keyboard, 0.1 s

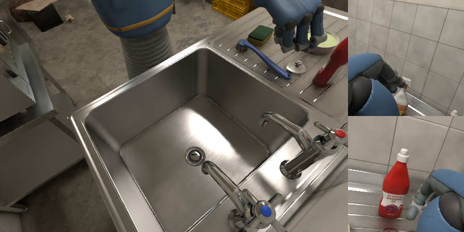R 349 380 504, 35 94 -5, 28 -16 -95, 20, tips 29 43 176, 31 107 178, 11 70 119, -18 64 106. L 322 68 790, 6 68 -73, -98 17 7, 154, tips 26 17 196, 37 -167 198, 7 -168 200, -22 -169 194. Camera 743, -9 82 56, 99 11 0

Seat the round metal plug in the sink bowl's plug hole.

R> d3 f2 s1 i1 e2 l1 x1
